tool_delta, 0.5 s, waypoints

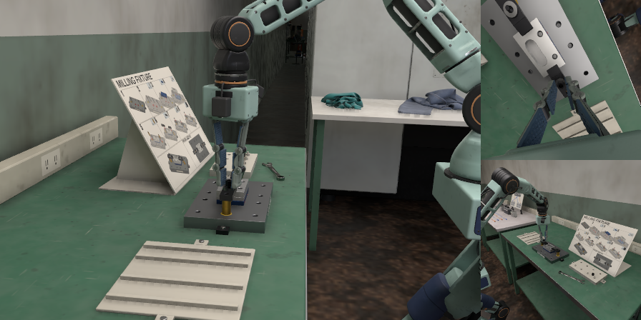R -15 292 1010, 0 100 0, 91 0 -41, 20. Base. Camera 387, 1 25 97, 100 -3 0

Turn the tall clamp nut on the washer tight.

R500500501500500382500 B500500500
